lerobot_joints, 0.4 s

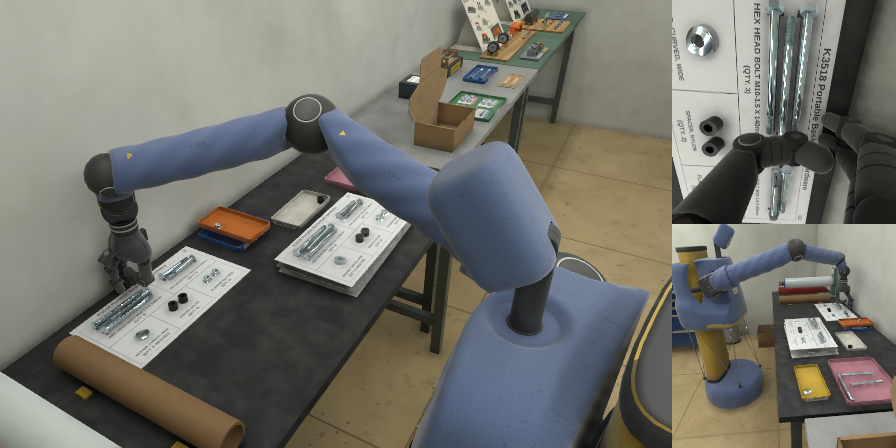R joints 112 2 -121 62 -73 33 139, 943 59 23, 0 1 -100, 98 18 1, 5, tips 0 31 122, 15 58 178, -15 59 178. Torso joints 457. Base. Camera -91 527 881, 54 -63 -55, -77 -64 -2
{"j1.pos": 111.7, "j2.pos": 1.7, "j3.pos": -120.6, "j4.pos": 62.0, "j5.pos": -72.8, "j6.pos": 32.6, "j7.pos": 139.4, "grip.pos": 4, "thumb_x.pos": 0.0, "thumb_y.pos": 30.7, "thumb_z.pos": 122.2, "index_x.pos": 15.2, "index_y.pos": 58.5, "index_z.pos": 178.2, "middle_x.pos": -15.2, "middle_y.pos": 58.6, "middle_z.pos": 178.0, "t1.pos": 456.7, "forward.pos": 0.0, "left.pos": 0.0, "turn_left.pos": 0.0}

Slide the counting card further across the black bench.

{"j1.pos": 111.4, "j2.pos": 2.1, "j3.pos": -120.3, "j4.pos": 62.9, "j5.pos": -72.6, "j6.pos": 31.9, "j7.pos": 140.0, "grip.pos": 4, "thumb_x.pos": 0.0, "thumb_y.pos": 29.2, "thumb_z.pos": 119.8, "index_x.pos": 15.2, "index_y.pos": 58.8, "index_z.pos": 178.4, "middle_x.pos": -15.2, "middle_y.pos": 58.1, "middle_z.pos": 178.2, "t1.pos": 456.6, "forward.pos": 0.0, "left.pos": 0.2, "turn_left.pos": 0.0}
